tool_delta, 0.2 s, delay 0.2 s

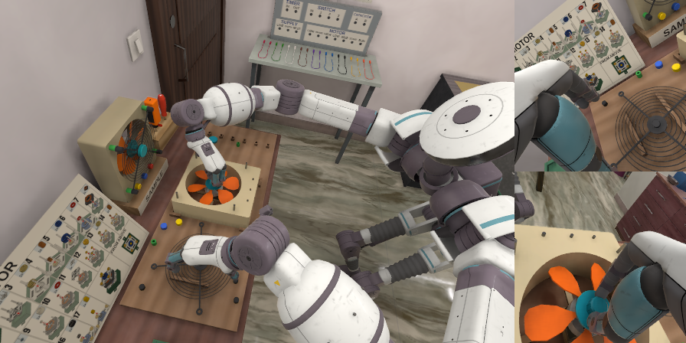R -70 767 630, 1 100 0, 61 0 -79, 8, tips 21 37 153, 24 78 155, 9 54 90. L -52 680 274, 0 100 0, 98 0 -18, 119, tips 22 14 152, 30 -130 154, 6 -130 154. Base. Camera 1697, 8 74 66, 99 -11 0

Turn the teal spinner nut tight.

R500500499500500500492t506545478i509453475m500500494 L500500500 B500500500
